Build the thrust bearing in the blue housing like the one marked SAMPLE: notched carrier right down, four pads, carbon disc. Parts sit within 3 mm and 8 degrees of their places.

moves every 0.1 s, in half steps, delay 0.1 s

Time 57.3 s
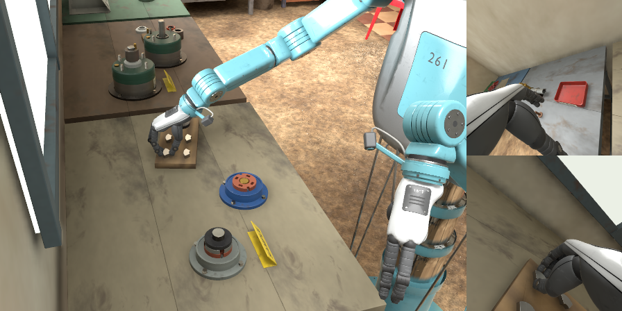C535 R457681513495600500400495497013t515534625i521562625m504562625e544613550 L562634374500600500531500595096t515512623i521394624m504394625e630627400

hold
Rt501504499
hold
hold
R501492502
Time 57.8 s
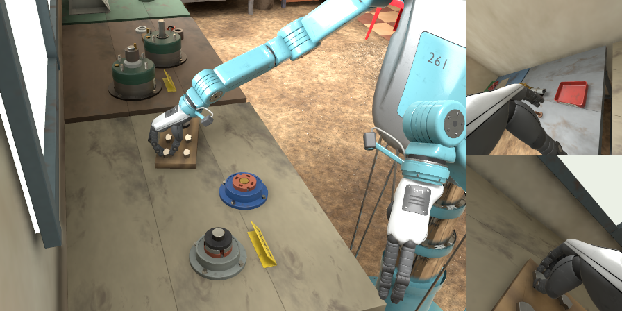C535 R457681513495600500400495497012t515533624i521561625m504560625e544613550 L562634374500600500531500595096t515512623i521394624m504394625e630627400

R504476499
R517452492500506500500
R537438478500512500500
R564444459500520500500
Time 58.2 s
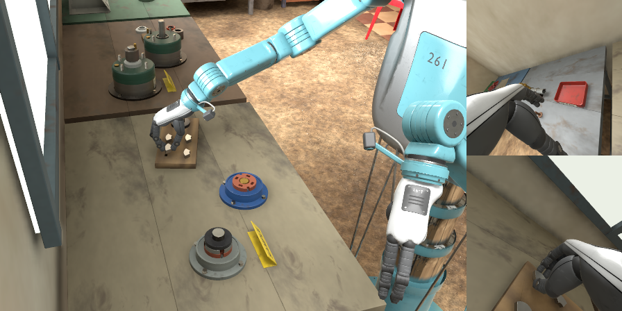C535 R461673511495600500400495501012t516533624i521560625m504560625e546612554 L562634374500600500531500595096t515512623i521394624m504394625e630627400

R589464442500528500500e530526496
R610484430500536500500e537544473
R619494425500540500500e544554452
R623500423499540498500e547558434
